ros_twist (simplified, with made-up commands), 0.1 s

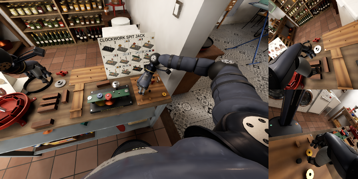R 453 -193 863, -2 3 -100, -60 80 3, 35, tips 15 21 124, 23 72 126, 6 72 125, -10 40 66, -22 39 60. L 554 319 1045, 1 0 -100, -96 -29 -1, 37, tips 15 -21 124, 23 -73 125, 6 -73 125, -10 -41 66, -21 -39 59. Base. Camera 119 -20 1403, 55 -16 -82, -28 -96 0

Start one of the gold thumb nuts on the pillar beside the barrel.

right_twist: {linear: {x: -0.005, y: 0.000, z: -0.058}, angular: {x: 0.00, y: 0.00, z: 0.00}}
right_gripper: {position: 0.031}
right_thumb: {thumb_x: 0.003, thumb_y: 0.039, thumb_z: -0.002}
right_index: {index_x: -0.001, index_y: -0.044, index_z: 0.005}
right_middle: {middle_x: 0.000, middle_y: -0.045, middle_z: 0.000}
right_ring: {ring_x: 0.000, ring_y: 0.000, ring_z: 0.000}
right_little: {little_x: 0.000, little_y: 0.000, little_z: 0.000}
left_twist: {linear: {x: 0.000, y: 0.000, z: 0.000}, angular: {x: 0.00, y: 0.00, z: 0.00}}
left_gripper: {position: 0.037}
left_thumb: {thumb_x: 0.000, thumb_y: 0.000, thumb_z: 0.000}
left_index: {index_x: 0.000, index_y: 0.000, index_z: 0.000}
left_middle: {middle_x: 0.000, middle_y: 0.000, middle_z: 0.000}
left_ring: {ring_x: 0.000, ring_y: 0.000, ring_z: 0.000}
left_little: {little_x: 0.000, little_y: 0.000, little_z: 0.000}
cmd_vel: {linear: {x: 0.000, y: 0.000}, angular: {z: 0.00}}
